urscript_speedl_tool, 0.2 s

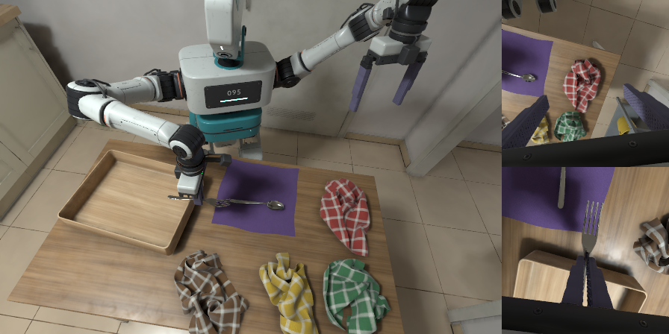R -117 687 380, -1 100 0, -11 -1 -99, 6. L 368 431 552, 4 99 -15, 97 0 26, 128. Base. Camera 800, 5 80 59, 100 -6 0

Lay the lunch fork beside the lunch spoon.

speedl(in_tool([0.151, -0.077, 0.010, 0.00, 0.00, 0.00]), a=5) # right
rq_move(247) # right
speedl(in_tool([0.000, 0.000, 0.000, 0.00, 0.00, 0.00]), a=5) # left
rq_move(0) # left
set_base([0.000, 0.000, 0.00])
